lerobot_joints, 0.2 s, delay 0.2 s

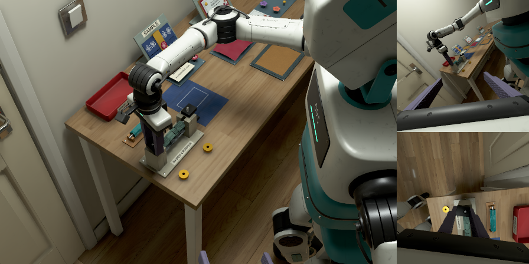R joints 80 26 -78 82 -100 96 14, 520 -125 938, 0 0 -100, 65 -76 0, 37. L joints -18 44 40 123 121 -91 106, 317 251 1059, 23 -90 -37, -95 -12 -30, 128. Torso joints 389. Base. Camera 384 616 1956, 1 -61 -79, -100 -2 0
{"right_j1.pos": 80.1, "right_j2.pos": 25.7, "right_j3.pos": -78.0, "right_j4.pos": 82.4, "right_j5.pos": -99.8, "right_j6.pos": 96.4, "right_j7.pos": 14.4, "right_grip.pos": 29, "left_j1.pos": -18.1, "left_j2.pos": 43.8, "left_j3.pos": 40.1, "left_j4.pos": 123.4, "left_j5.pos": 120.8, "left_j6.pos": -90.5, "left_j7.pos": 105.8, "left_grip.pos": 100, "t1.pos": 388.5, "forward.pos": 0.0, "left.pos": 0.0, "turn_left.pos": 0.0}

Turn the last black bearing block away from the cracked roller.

{"right_j1.pos": 78.6, "right_j2.pos": 24.4, "right_j3.pos": -75.4, "right_j4.pos": 80.6, "right_j5.pos": -102.1, "right_j6.pos": 98.0, "right_j7.pos": 68.1, "right_grip.pos": 7, "left_j1.pos": -18.1, "left_j2.pos": 43.8, "left_j3.pos": 40.1, "left_j4.pos": 123.4, "left_j5.pos": 120.8, "left_j6.pos": -90.5, "left_j7.pos": 105.8, "left_grip.pos": 100, "t1.pos": 388.6, "forward.pos": -0.1, "left.pos": 0.0, "turn_left.pos": 0.0}
